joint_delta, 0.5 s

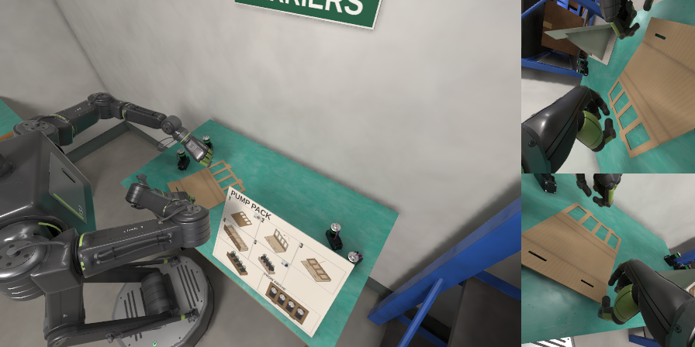R joints 74 7 -114 118 -147 94 -58, 326 33 850, -3 -1 -100, 100 -1 -3, 12, tips 17 28 107, 17 65 108, 6 43 74, -10 40 66, -21 39 60. L joints 61 58 -81 103 85 -34 -58, 503 184 893, 46 1 -89, -6 100 -2, 0, tips 17 -36 106, 19 -57 108, 6 -44 70, -10 -41 63, -21 -39 56. Torso joints 464. Base. Camera 374 -597 1675, 29 58 -76, 87 -49 -5

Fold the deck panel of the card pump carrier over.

R608537633382719398290498t500501499i500500499m500501500r500500500l501499500 L507336516173736269366511t500508500i498491500m500500504r500501503l500501502 B500500500
